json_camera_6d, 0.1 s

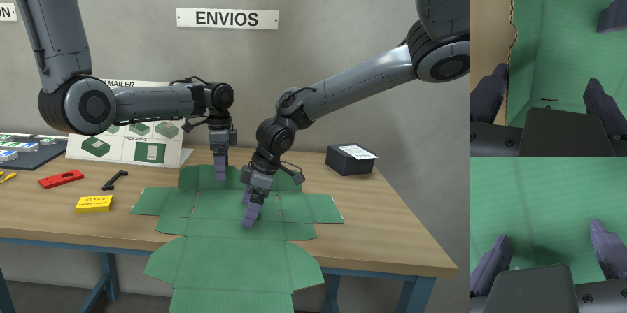R 32 138 760, -29 88 37, 3 -38 92, 93. L -37 38 848, 4 95 32, -3 32 -95, 90. Base. Camera 435, 3 -92 -38
{"right": {"position": [0.032, 0.138, 0.760], "rotation": [-0.958, -0.275, -0.088, 0.025, -0.382, 0.924], "gripper": 0.093}, "left": {"position": [-0.037, 0.038, 0.848], "rotation": [0.999, -0.031, -0.045, -0.033, 0.321, -0.946], "gripper": 0.090}, "base": [0.000, 0.000, 0.000]}

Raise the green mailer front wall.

{"right": {"position": [0.031, 0.147, 0.763], "rotation": [-0.957, -0.276, -0.087, 0.028, -0.387, 0.922], "gripper": 0.094}, "left": {"position": [-0.075, 0.050, 0.835], "rotation": [0.997, -0.052, -0.052, -0.034, 0.305, -0.952], "gripper": 0.090}, "base": [0.000, 0.000, 0.000]}
